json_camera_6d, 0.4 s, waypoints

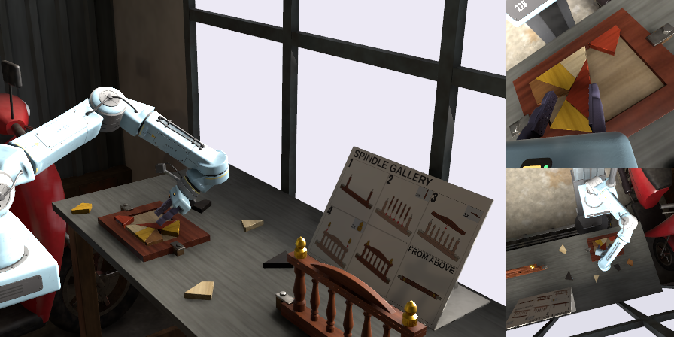R -255 120 1861, -76 64 7, -21 -35 91, 51. Base. Camera 842, -1 -93 -36
{"arm": {"position": [-0.255, 0.120, 1.861], "rotation": [-0.613, -0.680, -0.402, -0.208, -0.352, 0.913], "gripper": 0.051}, "base": [0.000, 0.000, 0.000]}

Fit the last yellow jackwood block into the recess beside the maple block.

{"arm": {"position": [-0.255, 0.111, 1.857], "rotation": [-0.611, -0.682, -0.402, -0.209, -0.352, 0.913], "gripper": 0.051}, "base": [0.000, 0.000, 0.000]}
